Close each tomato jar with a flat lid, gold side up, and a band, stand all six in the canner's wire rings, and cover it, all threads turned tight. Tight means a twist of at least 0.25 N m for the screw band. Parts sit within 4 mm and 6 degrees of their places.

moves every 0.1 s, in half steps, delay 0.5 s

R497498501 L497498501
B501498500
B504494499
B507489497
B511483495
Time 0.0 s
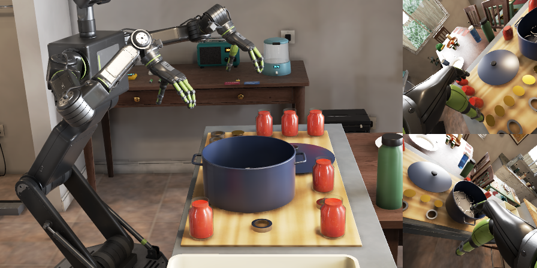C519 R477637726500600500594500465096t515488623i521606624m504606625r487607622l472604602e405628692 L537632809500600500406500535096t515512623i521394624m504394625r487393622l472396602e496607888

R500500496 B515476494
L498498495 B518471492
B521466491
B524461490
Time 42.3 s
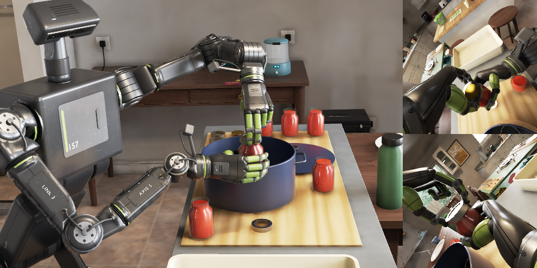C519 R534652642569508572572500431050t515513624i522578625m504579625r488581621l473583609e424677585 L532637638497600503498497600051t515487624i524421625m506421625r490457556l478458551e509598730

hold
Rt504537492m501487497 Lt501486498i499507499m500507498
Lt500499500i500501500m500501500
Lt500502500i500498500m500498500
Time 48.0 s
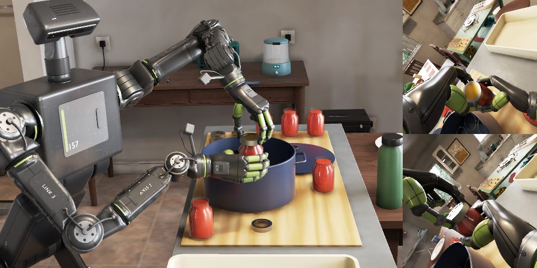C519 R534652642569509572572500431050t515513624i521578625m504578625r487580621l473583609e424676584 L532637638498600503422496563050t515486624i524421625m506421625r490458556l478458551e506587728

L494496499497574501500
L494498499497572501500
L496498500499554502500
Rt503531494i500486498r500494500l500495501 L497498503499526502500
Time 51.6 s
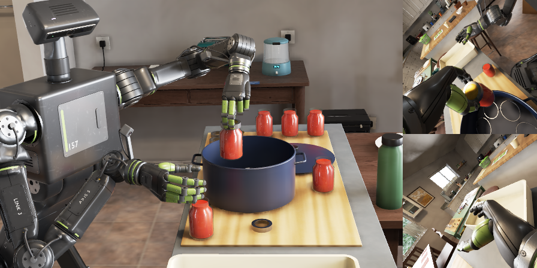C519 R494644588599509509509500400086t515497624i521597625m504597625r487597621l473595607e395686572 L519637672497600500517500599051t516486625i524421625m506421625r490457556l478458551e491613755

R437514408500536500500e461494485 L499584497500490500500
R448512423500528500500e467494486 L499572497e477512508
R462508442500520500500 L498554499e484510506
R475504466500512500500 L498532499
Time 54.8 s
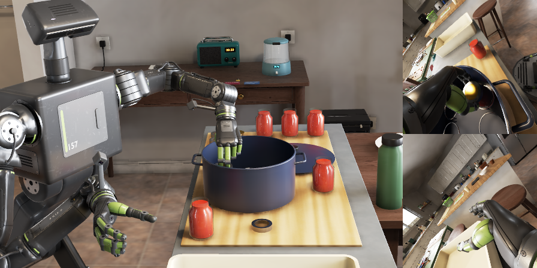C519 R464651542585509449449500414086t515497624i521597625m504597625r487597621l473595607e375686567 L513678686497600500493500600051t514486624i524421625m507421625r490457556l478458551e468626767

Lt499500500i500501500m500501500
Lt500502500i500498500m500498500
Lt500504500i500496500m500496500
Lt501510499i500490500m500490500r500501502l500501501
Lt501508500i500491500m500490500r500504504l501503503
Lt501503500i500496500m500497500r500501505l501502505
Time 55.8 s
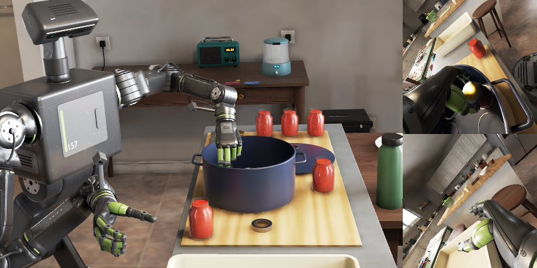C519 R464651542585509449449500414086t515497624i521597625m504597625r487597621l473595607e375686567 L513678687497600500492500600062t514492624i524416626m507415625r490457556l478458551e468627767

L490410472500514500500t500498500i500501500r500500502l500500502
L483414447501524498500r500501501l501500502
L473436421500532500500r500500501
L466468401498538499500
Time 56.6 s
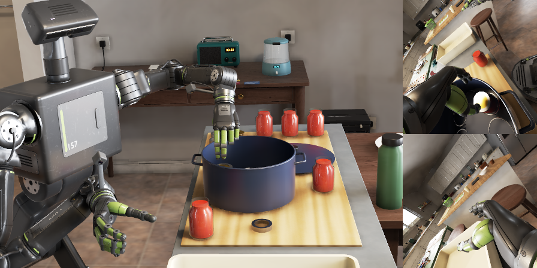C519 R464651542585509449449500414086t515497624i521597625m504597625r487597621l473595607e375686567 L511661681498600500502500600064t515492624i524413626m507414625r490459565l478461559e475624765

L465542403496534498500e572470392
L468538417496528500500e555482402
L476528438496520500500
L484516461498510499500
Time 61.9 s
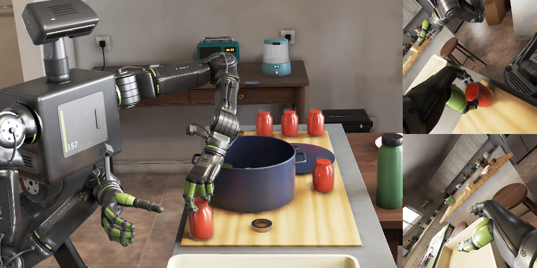C519 R469648550587510451451500413086t515497624i521597625m504597625r487597621l473595607e383688572 L496681631499600499558501581044t514482624i523423626m506423625r490457556l478458551e515610721

R563500592500442500500e515492485 L575414512501448498500
R566500591500436500500e511486468 L581416513501444498500
R566500589500430500500e514476456 L581416513500444500500
R566500589500426500500e522466444 L579418514500446500500
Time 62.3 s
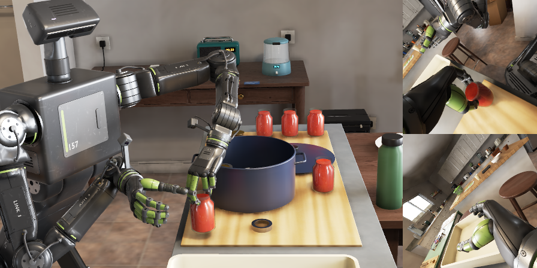C519 R484649572594509467467500405086t515497624i521597625m504597625r487597621l473595607e394689580 L499674632499600499555501583044t515482624i524423626m506423625r490457556l478458551e514608723

R568500590502424501500e535456439 L571426513501454498500
R570498586502428501500e549448441 L554440510501466498500
R567498578500436500500e558444451 L538456508501478498500
R554500562500458500500e554460481 L518474503
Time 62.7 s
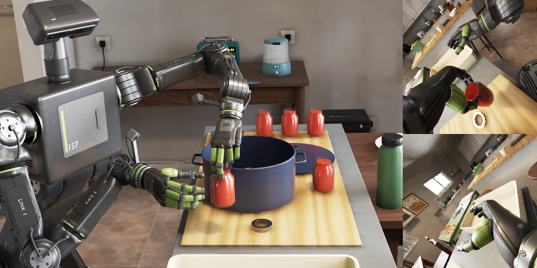C519 R498649594599509508508499400086t515496624i521597625m504597625r487597621l473595607e398687578 L514656635500600499522501597044t515482624i524423626m506423625r490457556l478458551e509603732

R538500544502482501500e542480509
R518498525 L496494500500500500500
hold
hold
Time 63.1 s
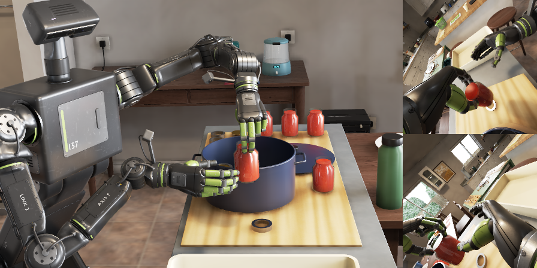C519 R511649614585509552552500415086t515496624i521597625m504597625r487597621l473595607e406679567 L529643638500600499491501600044t515482624i524423626m506423625r490457556l478458551e507599734

hold
hold
hold
hold
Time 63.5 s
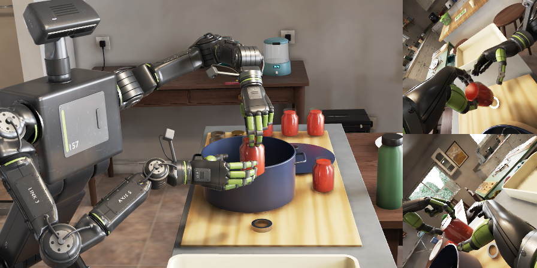C519 R522650628569509572572500431086t515496624i521597625m504597625r487597621l473595607e415674566 L533639639500600499484501599044t515482624i524423626m506423625r490457556l478458551e507598734

hold
hold
R496496500
hold
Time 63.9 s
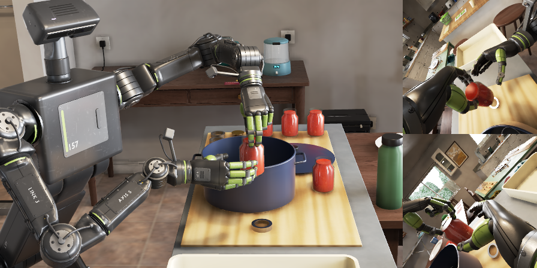C519 R522650627569509572572500431086t515496624i521597625m504597625r487597621l473595607e415674566 L533639639500600499484501599044t515482624i524423626m506423625r490457556l478458551e507598734

hold
hold
R511502520
R528506540
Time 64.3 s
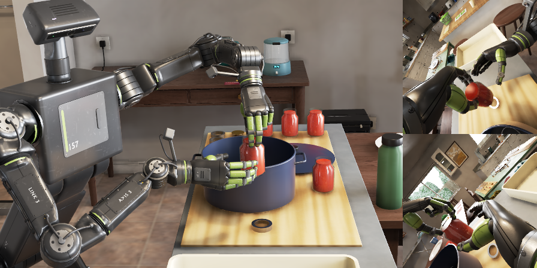C519 R522650627569509572572500431086t515496624i521597625m504597625r487597621l473595607e415674566 L533639639500600499484501599044t515482624i524423626m506423625r490457556l478458551e507598734

R538506553501498498500e540502550
R541506552e541496548
R536504543e539488536
R524500530e533480519 L494494498
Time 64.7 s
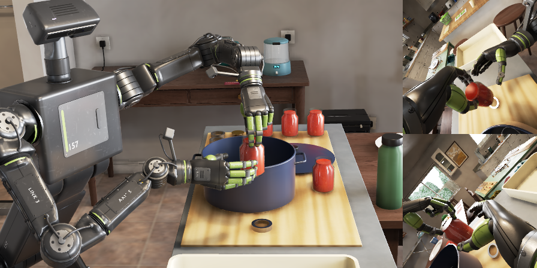C519 R522650628569509572572500431086t515496624i521597625m504597625r487597621l473595607e415674566 L533639639500600499484501599044t515482624i524423626m506423625r490457556l478458551e507598734

R511498515e521486507
hold
hold
Rt500506500i500493500m500494500r500493500l499493502
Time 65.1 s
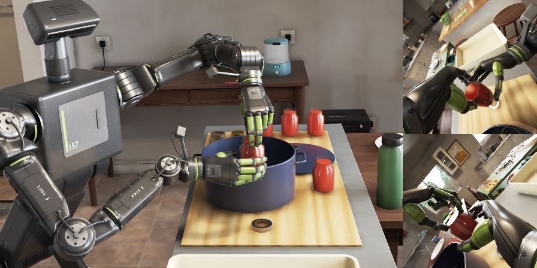C519 R529651638568508572573500431086t515496624i521597625m504597625r487597621l473595607e422674576 L533639639500600499484501599044t515482624i524423626m506423625r490457556l478458551e507598734

Rt500512500i500487500m500488500r500487500l499487502
Rt500512500i500487500m500488500r500487500l499487501
Rt500511500i500487500m500488500r500487500l500502499
Rt500511500i500489500m500488500r500489500l500508499
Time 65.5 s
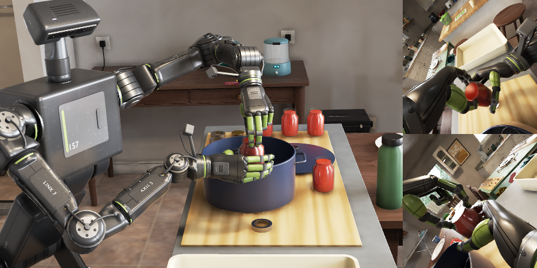C519 R533652642569508572572500431086t515496624i521597625m504597625r487597621l473595607e426672578 L532639639500600499484501599044t515482624i524423626m506423625r490457556l478458551e507598734

Rt500498500i500495500m500495500r500495500
Ri500501500m500495500r500501500
Rt500514499i500494499m500498499r500499500l500498501
Rt501530496i500487499m500495499r501497500l500497501
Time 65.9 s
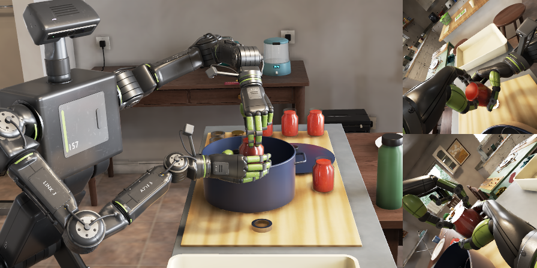C519 R533652642569509572572500431064t515507624i521586625m504587625r487586621l472582610e426672578 L532639639500600499484501599044t515482624i524423626m506423625r490457556l478458551e507598734

Rt503540491i500481497m500492498r501495499
Rt503536492i500481497m500490498r501494499
Rt503537491i500478496m501488497
Rl500499500
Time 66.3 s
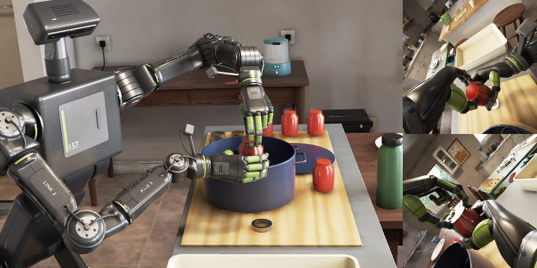C519 R533652642569509572572500431056t515507624i521580625m504578625r487581622l472590609e426672578 L532639639500600499484501599044t515482624i524423626m506423625r490457556l478458551e507598734

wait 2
L497498501t500491498i500504499m500504499
Rt503535492i499479496l500499500 Lt500501500i500501500m500501500
Lt500502500i500498500m500498500
Lt500504500i500496500m500496500
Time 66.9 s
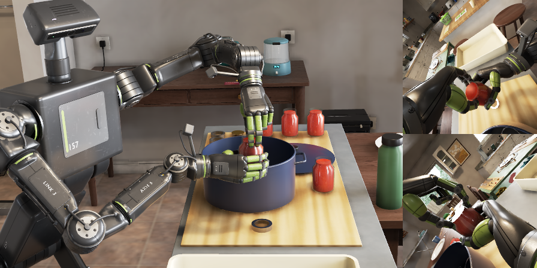C519 R533652642569509572572500431050t515513624i522578625m504578625r488581621l472587610e426672578 L532639639500600499484501599044t515482624i524423626m506423625r490457556l478458551e507598734

Lt500510500i500490500m500490500r500501502l500501501
Li499490500r500503503l500500503
Lt500506500i500496500m500496500r500502506l500501504
Li500501500l501503504
L497484503t500499500i500503500m500502500r500500503l501502505
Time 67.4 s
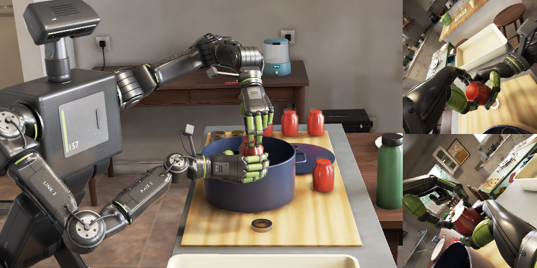C519 R533652642569509572572500431050t515513624i521578625m505578625r488581621l473585610e426672578 L533639639500600499484501599048t515484624i524421626m506421626r490457556l478458551e507598734

L499458513500498500500r500500502
L504444536500490500500r500500502e483494525
L511448572501480498500r500500502l500500502e472510547
L518464601501474498500r500500502e462534564
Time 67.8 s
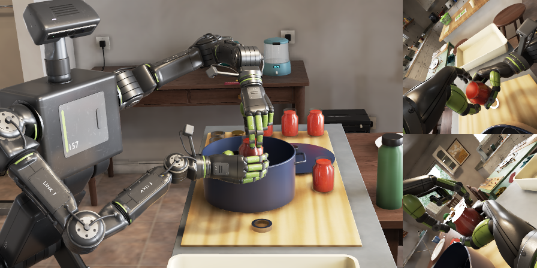C519 R533652642569508572572500431050t515513624i521578625m504578625r488581621l473585610e426672578 L533639639500600499484501599066t515493625i524412626m507413626r490460561l478459554e507598734

Rt503534492i499480496r500494499 L521484615500472500500r500500502e456550568
L519500619500468500500
L515508617502466501500
L509512617503466499500
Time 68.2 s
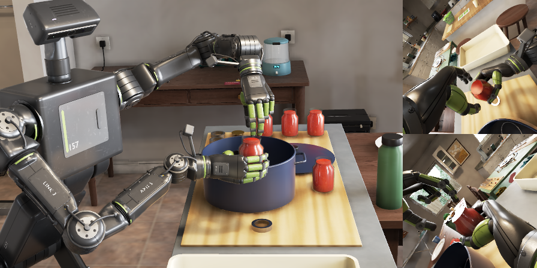C519 R533652642569508572573500431050t515513624i521578625m504578625r488581621l473585610e426672578 L534631644500600499479501598063t515492624i524414626m506415626r490460564l479461559e505597736

L499512619503464499500
L490512622502462501500e440580538
L484512619502460501500e443580528
L476512618503460499500
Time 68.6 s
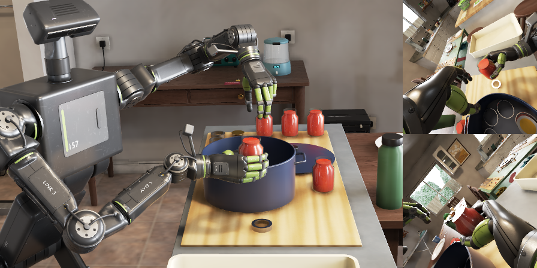C519 R533652642569508572573500431050t515513624i520578625m504578625r487581621l473585610e426672578 L538629669501600498458502591063t515492624i524414626m506415626r490460566l478461560e495607751

L468510617503462499500
L460516614502460501500
L457526610502460501500e420554514
L459544602502462501500e399538518
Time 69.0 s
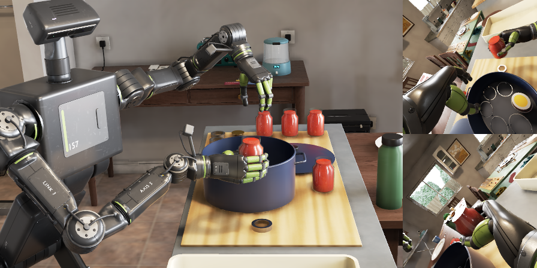C519 R533652642569508572573500431050t515513624i520578625m504578625r487581621l473585610e426672578 L538632695501600498435502576063t515492624i524414626m506415626r490460566l478461560e483623760

L463564591503462499500e391538512
L471584574503462499500e397548497
L478600552500464500500e409554483
L487612531500466500500e419552476
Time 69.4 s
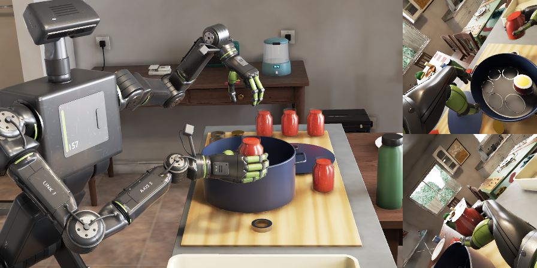C519 R533652642569508572573500431050t515513624i520578625m504578625r487581621l473585610e426672578 L531636720501600499415502553063t515492624i524414626m506415626r490460566l478461560e469638764

L493616517501466498500e429548472
L495614507501468498500e433516484
L498612499500472500500e437468510
L496596498500478500500e457452519
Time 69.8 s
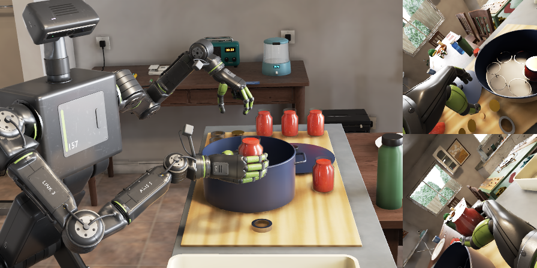C519 R533652642569508572573500431050t515513624i520578625m504578625r487581621l473585610e426672578 L524652738501600500404501527063t515492624i524414626m506415626r490460566l478461560e447648766

L496574498500484500500e479468513
L499544497501490498500e493484506
L499516497
L499500497
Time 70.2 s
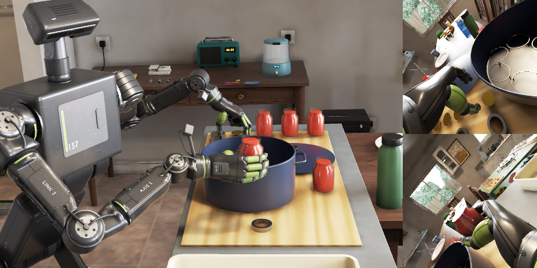C519 R533652642569508572572500431050t515513624i520578625m504578625r487581621l473585610e426672578 L522677742501600500400501503063t515492624i524414626m506415626r490460566l478461560e431657761

hold
hold
hold
hold
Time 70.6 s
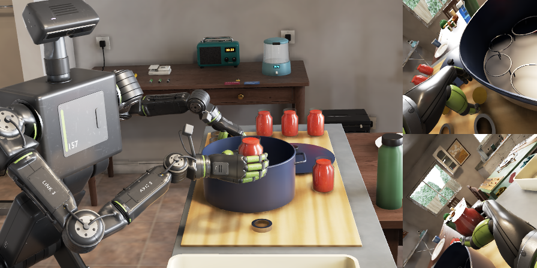C519 R533652642569508572572500431050t515513624i520578625m504578625r487581621l473585610e426672578 L522691742501600500400501493063t515492624i524414626m506415626r490460566l478461560e425650764

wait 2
L496514498e498490506
L496530500498500499500e496478509
L495536502e500474511
L496534500e502478510
L496528498e505482509
L496518498e506486507
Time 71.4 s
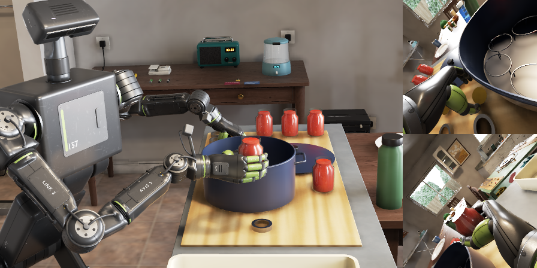C519 R533652642569508572572500431050t515513624i520578625m504578625r487581621l473585610e426672578 L522692742502600501400502493063t515492624i524414626m506415626r490460566l478461560e425649764

hold
L498500499
hold
Lt500495500i500504500m500505500
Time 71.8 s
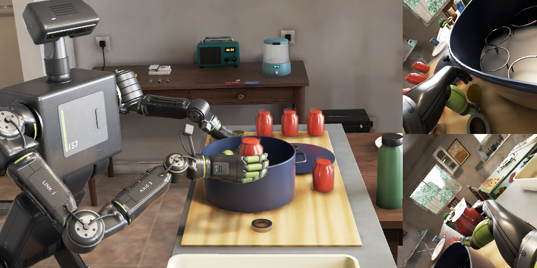C519 R533652642569508572572500431050t515513624i520578625m504578625r487580621l473585610e426672578 L522700742502600500400502493063t515492624i524414626m506415626r490460566l478461560e425645766

hold
Li500504500m500505500
Lt500496500i500505500m500505500
Lt500496500i500505500
Lt500499500i500501500m500501500l501500499
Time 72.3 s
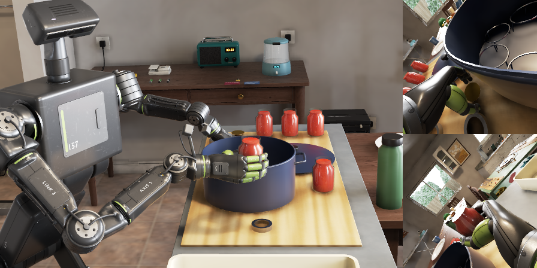C519 R533652642569508572573500431050t515513624i520578625m504578625r487580621l473585610e426672578 L521701742502600500400502492063t515492624i524414626m506415626r490460566l478461560e425643767

Lt500499500m500501500r500500499
Li500500499m500502500
Li500501500l500500499
Lr500500499
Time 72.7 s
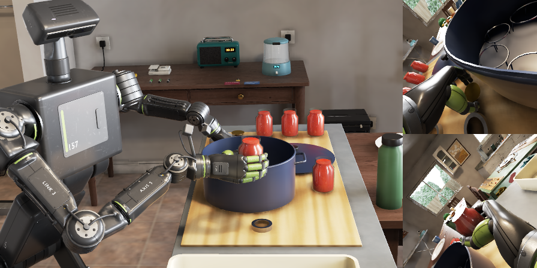C519 R533652642569508572572500431050t515513624i520578625m504578625r487580621l473585610e426672578 L521701742502600500400502493052t515487625i523419626m506421626r490460566l478461560e425643767

Lt500498499
Lt500498500
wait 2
L498482499e507474509
L498462499500502500500e510450517
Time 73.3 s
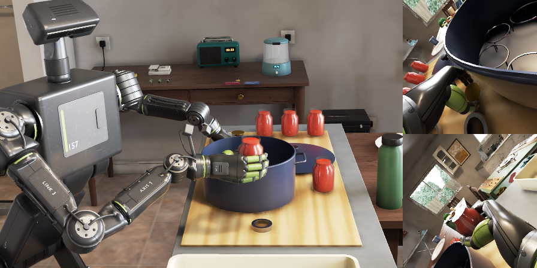C519 R533652642569508572572500431050t515513624i520578625m504578625r487580621l473585610e426672578 L522701742502600500400502493048t515485625i523422625m506423626r490460565l479461559e425643767

L497438497500508500500e516414524
L497418497499514502500e515384526
L497402497499520502500e506392516
Re504498502 L499390497500524500500e496416505
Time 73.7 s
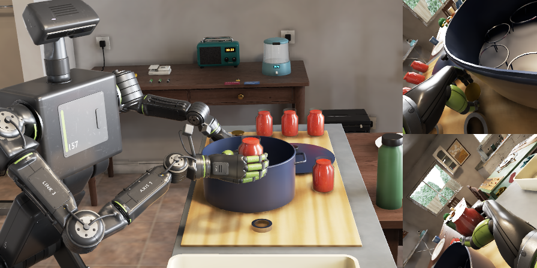C519 R533652642569508572572500431050t515513624i520578625m504578625r487580621l473585610e426672578 L521701742502600500400502493048t516485625i523422626m506423626r490460564l479461558e425643767

Re504498502 L500384496500526500500e492440499
L499382491500528500500e494466498
L500384478500528500500e506492501
L501390466499530502500e520496504
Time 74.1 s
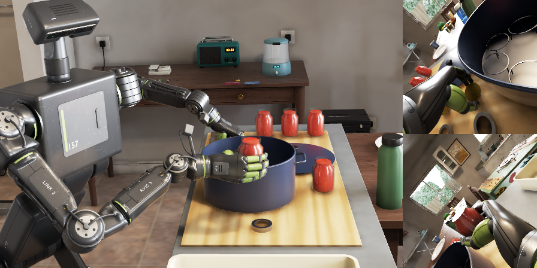C519 R533652642569508572573500431050t515513624i520578625m504578625r487581621l473585610e426672578 L521689743502600500400502498048t516485625i523422626m506423626r490460564l479461558e427626771

L504400445499532502500e536490507
L505412428499532502500t499498500e556490506
Rt503533493i501481497m499489498r500494500 L506426409498532499500
L508444399498532499500e576482500
